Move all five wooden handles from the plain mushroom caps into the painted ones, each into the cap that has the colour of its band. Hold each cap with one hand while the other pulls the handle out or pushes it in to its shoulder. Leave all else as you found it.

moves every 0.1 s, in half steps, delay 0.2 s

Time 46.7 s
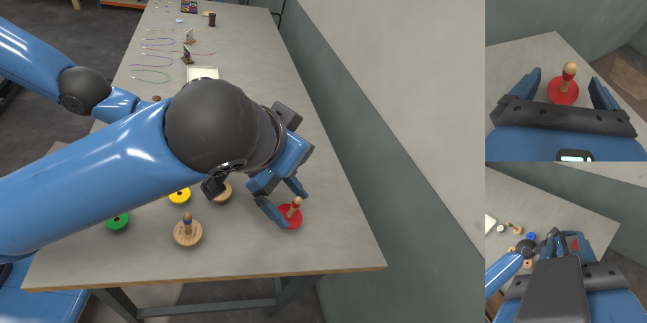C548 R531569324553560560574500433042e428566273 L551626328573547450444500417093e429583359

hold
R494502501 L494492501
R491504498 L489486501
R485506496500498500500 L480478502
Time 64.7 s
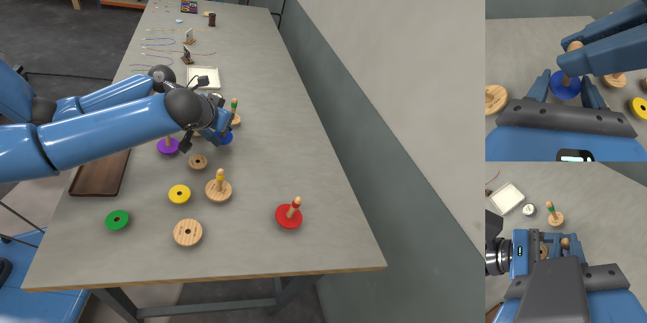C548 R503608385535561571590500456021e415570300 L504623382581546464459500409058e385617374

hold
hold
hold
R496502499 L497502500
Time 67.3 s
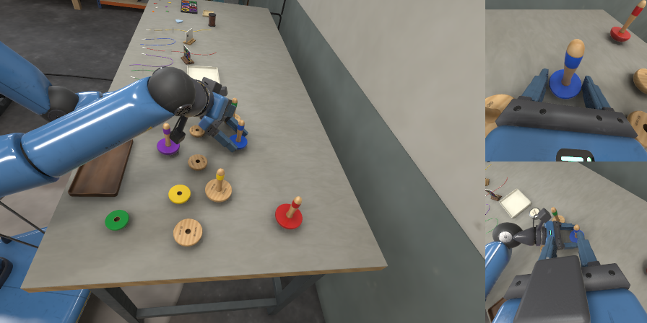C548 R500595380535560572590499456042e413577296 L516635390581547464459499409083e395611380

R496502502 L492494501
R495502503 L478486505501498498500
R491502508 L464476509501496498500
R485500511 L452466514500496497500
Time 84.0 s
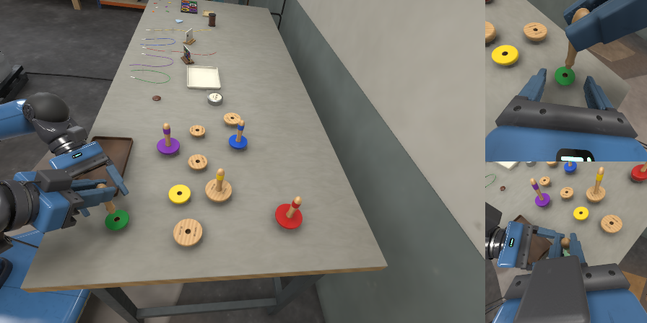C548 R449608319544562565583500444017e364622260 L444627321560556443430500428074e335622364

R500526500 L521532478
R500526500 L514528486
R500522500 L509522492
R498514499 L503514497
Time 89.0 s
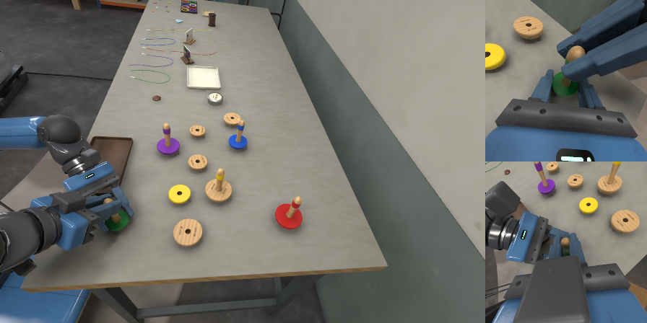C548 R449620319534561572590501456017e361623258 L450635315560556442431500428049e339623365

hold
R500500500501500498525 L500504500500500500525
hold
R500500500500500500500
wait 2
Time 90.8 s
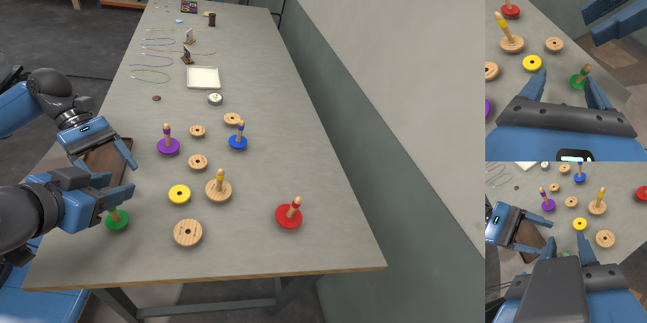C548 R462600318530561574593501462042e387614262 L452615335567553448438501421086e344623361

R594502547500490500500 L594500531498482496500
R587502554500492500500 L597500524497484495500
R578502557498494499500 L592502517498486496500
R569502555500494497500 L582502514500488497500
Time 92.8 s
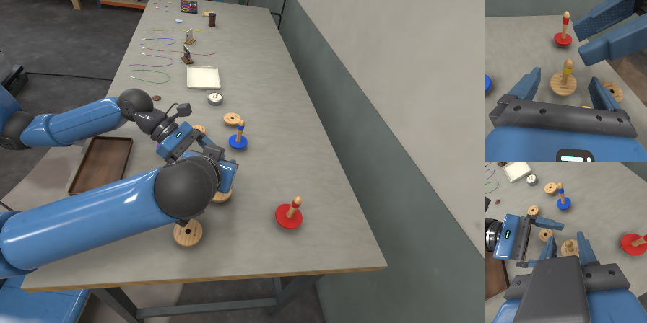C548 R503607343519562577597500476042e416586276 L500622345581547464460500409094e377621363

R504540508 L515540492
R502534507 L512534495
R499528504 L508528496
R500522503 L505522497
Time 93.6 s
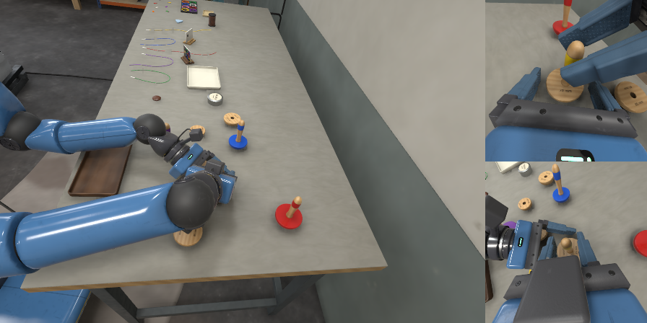C548 R503619346519562577597500476042e416586277 L505634342581547464460500408094e379620362

R500502500500500500460 L500502500500500500460
R500502500500500500460 L500502500500500500460
L500502500500500500460
R500500500500500500473 L500500500500500500460
L500500500500500500490
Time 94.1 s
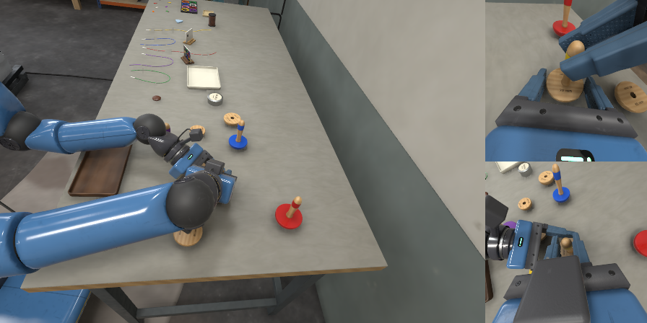C548 R503619346519562577597500476019e416586277 L505634342581547464460500409069e379620362

L500502500500500500490
R500502500 L500502500500500500490
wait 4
R500498500500492497500 L499504502
R500492500500484497500 L497508500
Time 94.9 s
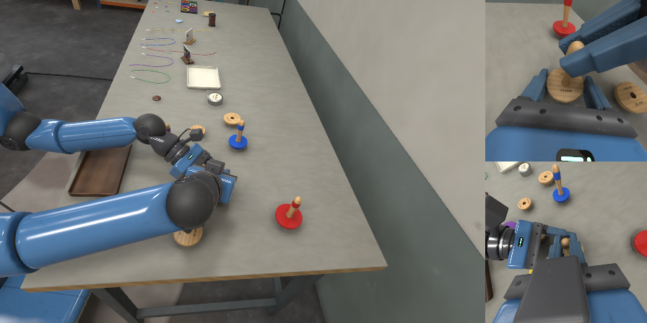C548 R503619346519562576597500476017e416586277 L505633342581547464460500409069e379620362

R500484500500482500500 L497508500500500503500
R500476500500484500500
R500472500501490498500 L498508499
R500476497501496498500 L498502499500500500500
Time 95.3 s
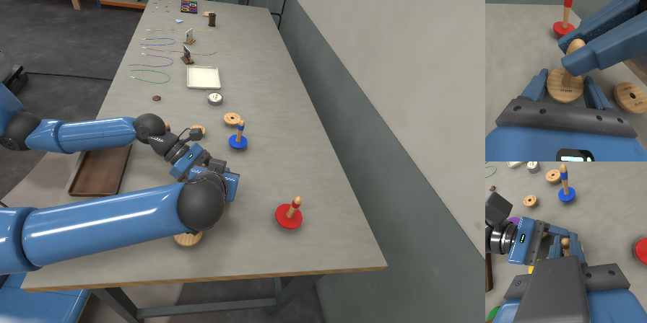C548 R503616346509562578599500488017e421579277 L505633342581547465460500408069e379620362

R497490497
hold
hold
hold
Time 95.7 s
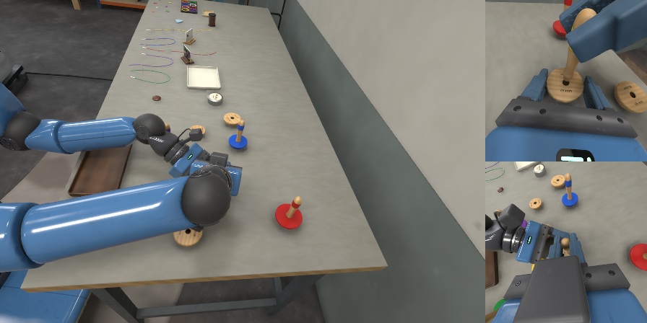C548 R503612346508561579599500490017e421578277 L505634342581547464460500408069e379620362

L500500500500500500525
hold
L500502500
hold
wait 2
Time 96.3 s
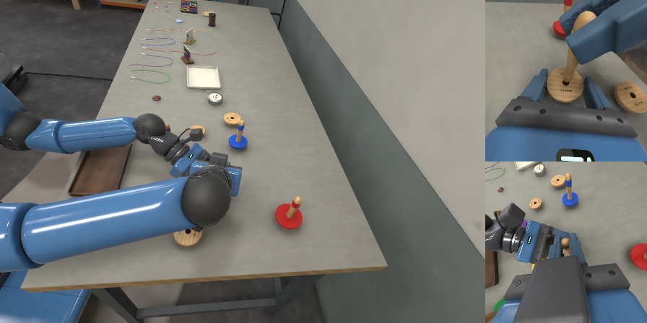C548 R503613346508561579599500490017e421578277 L505634342581547464460500408069e379620362

hold
hold
hold
hold
L500500500
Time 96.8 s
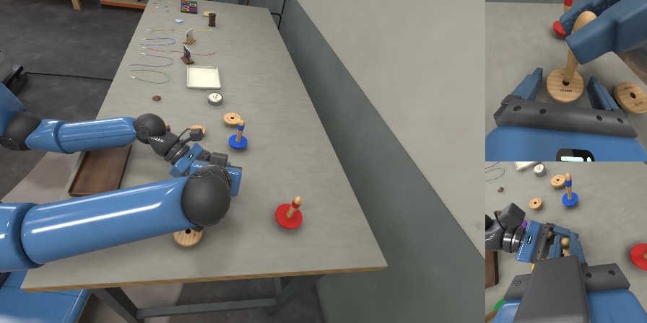C548 R503613346508561579599500490017e421578277 L505633342581547464460500408094e379620362

R496494499 L495486503
R487484497 L486470504503498500500
R478478495 L470468501
R467478493500498500500 L456470497500500500485
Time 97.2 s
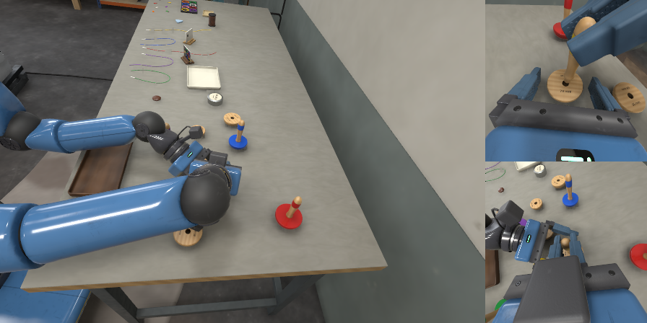C548 R502611345509561579599500489017e420580276 L504630343581547465460501408094e378620362

R454486490 L439482496
R444494490500496500500 L425494493
R442500488 L425500490498502499500
R446502489 L431502492
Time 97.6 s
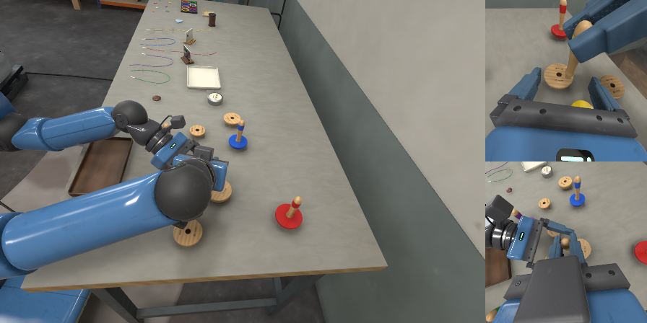C548 R493607343508562578600499491017e413590275 L491625342581547466461501408079e367623362

R454504490502496501500 L440504494
R462502492 L450504495
R471502494 L461502496
R477502496 L473502498
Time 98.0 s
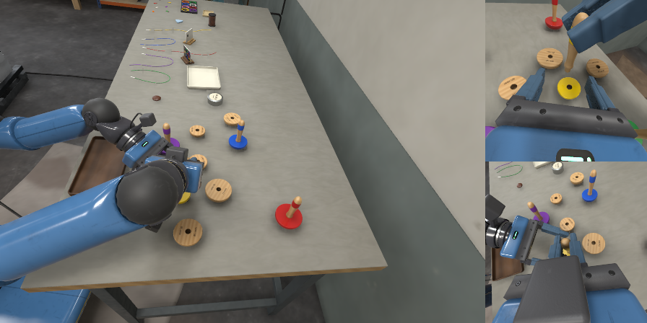C548 R481607341506561579600500493017e406598273 L476625341581547465460500408079e354624362

R487504497 L486502498
hold
R500502500 L500502500
hold
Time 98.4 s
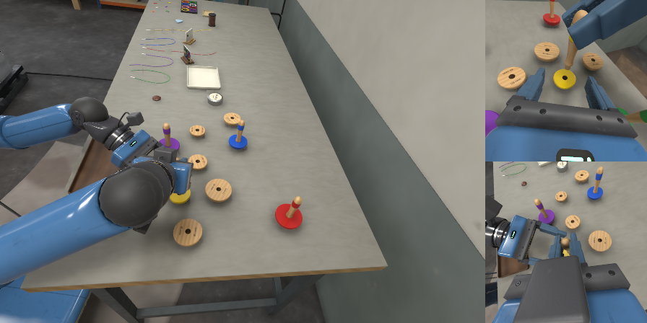C548 R479607340506561579600500493017e404600272 L473625340581547465460500408079e350624362

hold
hold
R500510500 L514514493499500502500
R500520500 L529526487
R500526500 L531532487
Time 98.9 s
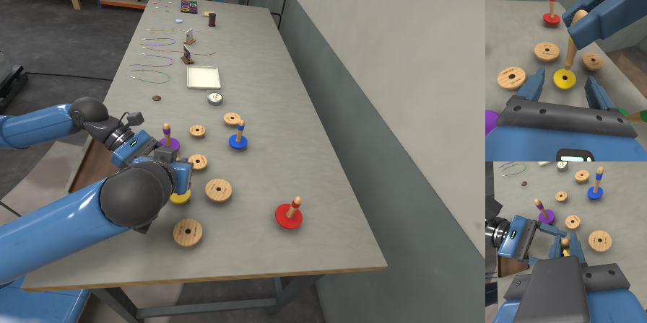C548 R479607340506561579600500493017e404601272 L474626340581547465460500408079e351624362

R501528498499500502500 L526534488
R500526500 L516530490
R500522500 L509524495
L504514498
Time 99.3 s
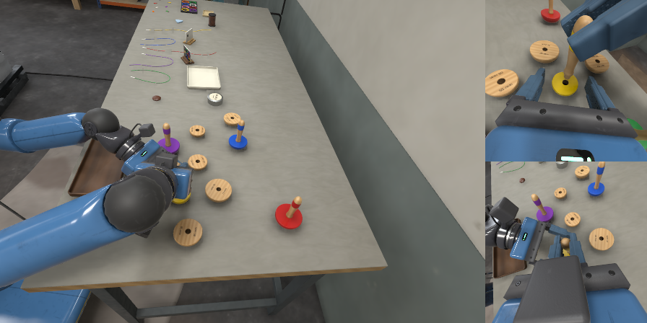C548 R479613340505562579600500493017e403602272 L480633337581547464460500408079e355624362

hold
R500502500 L500502500
L500502500500500500460
L500502500500500500460
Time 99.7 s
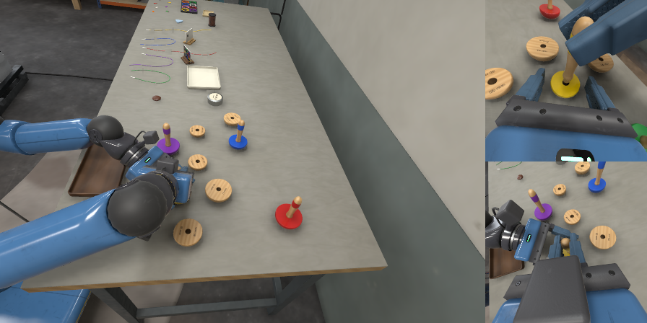C548 R479615340505562579600500493017e403602272 L481635337581547464460500408079e355624362

L500502500500500500460
hold
L500502500500500500460
L500502500500500500460
L500502500500500500490
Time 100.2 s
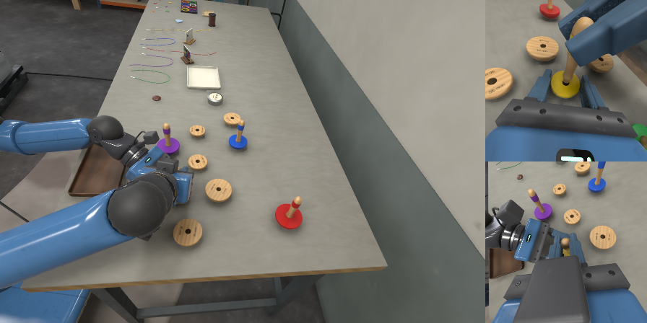C548 R479615340505562579600500493017e403602272 L481635337581547464460500408054e355624362

L500502500500500500490
L500502500500500500490
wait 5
R497506500
R497508500
R500510500
R500512500502502501500
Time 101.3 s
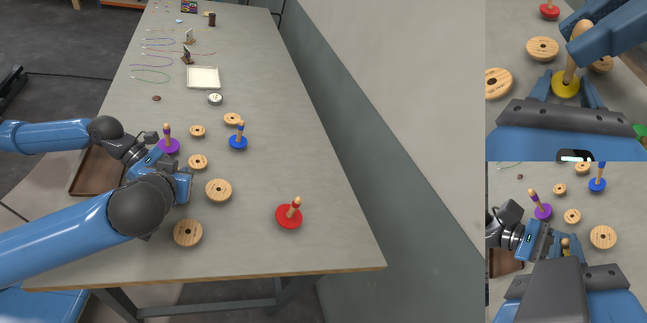C548 R479615340506562579600500493017e402602272 L481635337581547464460499408054e356624362

R500512500502506501500
R498512499500510500500
hold
hold
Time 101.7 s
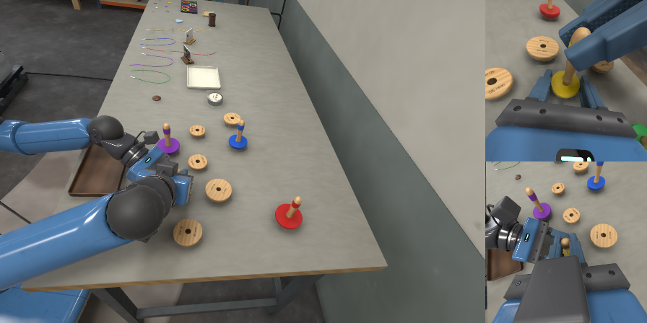C548 R479617340509561579599500489017e400604271 L481635337581547464460499408054e356624362

hold
R500514500499510502500
R500524500499516502500
R498526499499504502500
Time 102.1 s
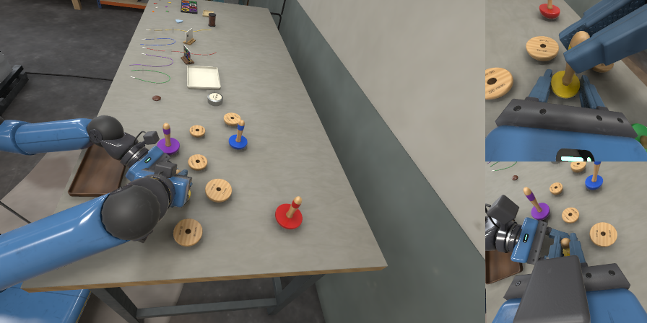C548 R479618340512561578599500485017e399605271 L481635337581547464460499408054e356624362

R496524499497490503500
R496524499497484503500
R496522499497484503500
R497518500497496503500
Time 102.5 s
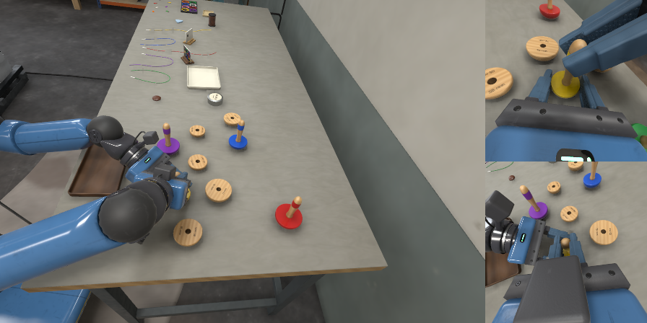C548 R479620340509561579599500488017e399605271 L481635337581547464460500408054e355624362

R498518499496510502500
R498518499496516502500
R500518500497516503500 L502502501500500500500
R498518499497512503500
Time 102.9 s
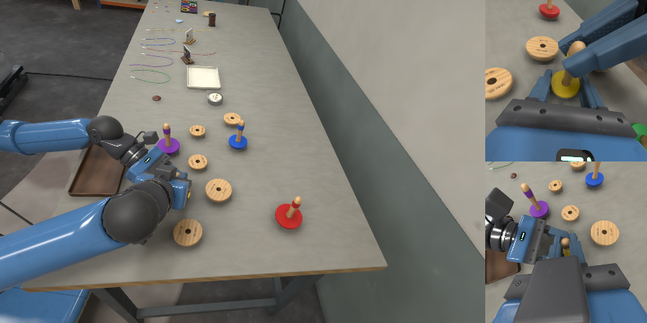C548 R479620340514561578599500483017e398606271 L481635337581547464459500409054e356624362

R498518499
hold
hold
R500512500
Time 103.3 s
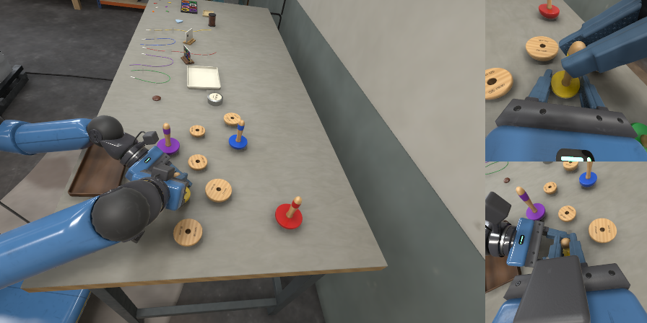C548 R479620340516561578598500479017e396607271 L481635337581547464459500409054e356624362

R502506501499500502500
R502502501
R502500501
hold
R500498500
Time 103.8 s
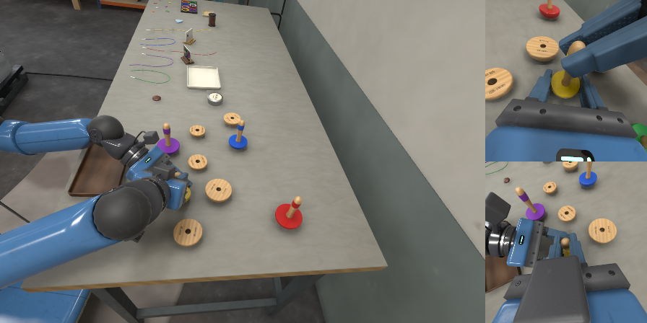C548 R479620340516561577598500479017e397607271 L481635337581547464459500409054e356624362

L498502499
hold
R500502500500500500525 L498504499500500500525
hold
hold
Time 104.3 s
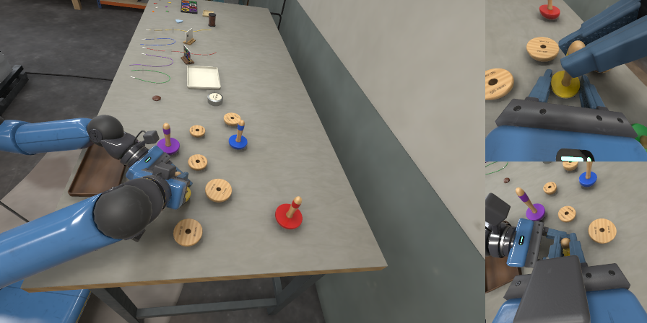C548 R479619340516561577598501479017e397606271 L481634337581547464460500409054e355624362

R500500500
hold
hold
R498500499 L499500502
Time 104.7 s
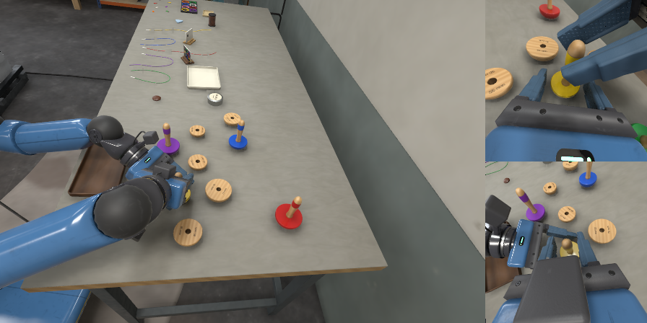C548 R479619340516561577598500479042e397606271 L481635337581547464460500409079e355624362

R498490490 L493488505
R497476482 L484472507
R493464474 L475458511
R493454468 L469448513
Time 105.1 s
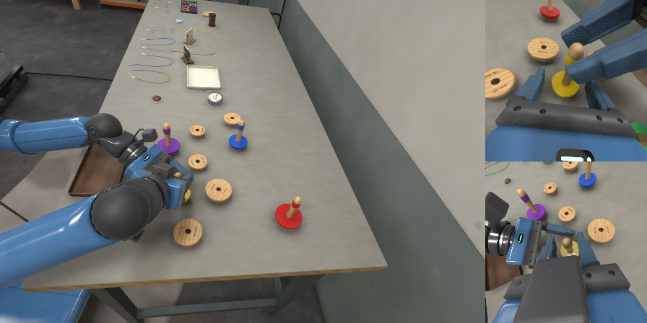C548 R479616338516561577598500479042e397606270 L479631338581547464460500409079e354624362

R492444462 L463436516
R490438458 L460430516
R491442461 L463434516
R493450465 L467442514
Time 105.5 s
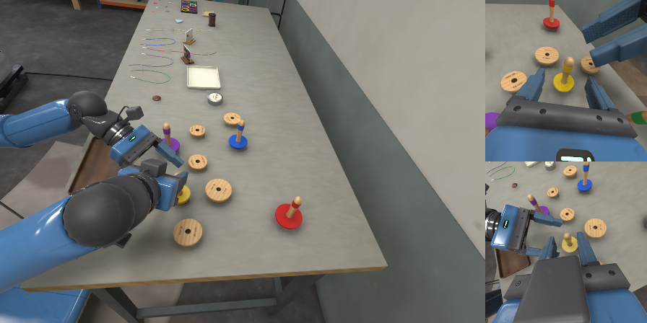C548 R477602329516561577598500479042e399606268 L470616342581547464460500408079e351624362

R495460472 L474454512
R497470479 L481468507
R498484490 L491484505
L499496502
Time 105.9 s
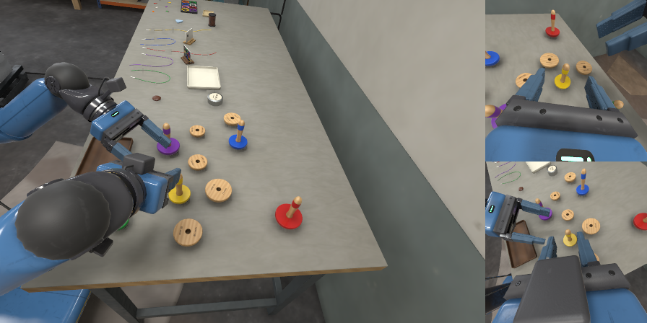C548 R476595324516561577598500479042e401604265 L465607344581547464460500409079e351624362

R500502500
hold
hold
hold
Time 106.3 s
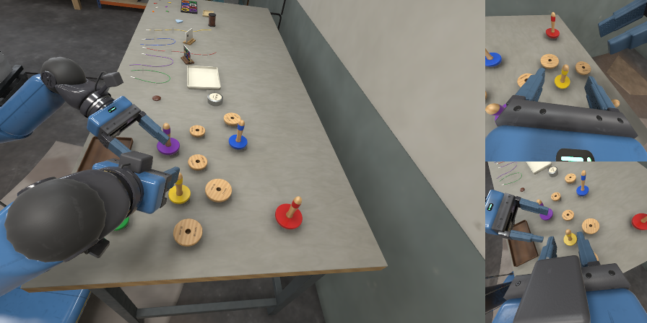C548 R476594323516561577598500479042e402604265 L465606344581547464460500409079e352624362

hold
hold
hold
hold
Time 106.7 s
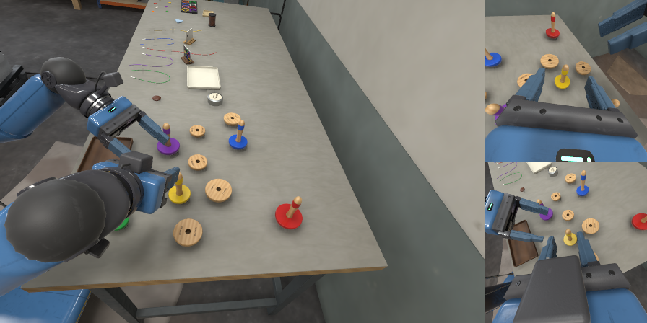C548 R476594323516561577598500479042e402604265 L465606344581547464460500409079e352624362

hold
hold
hold
hold
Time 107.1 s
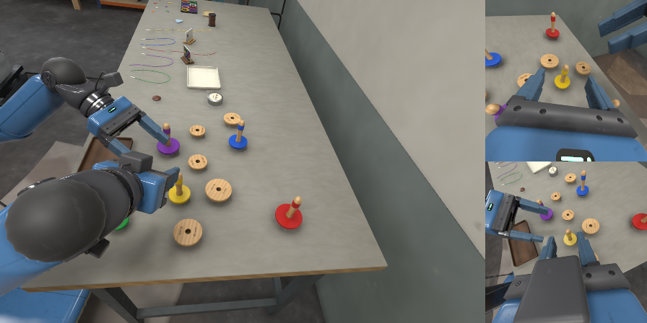C548 R476594323516561577598500479042e402604265 L465606344581547464460500409079e352624362

done
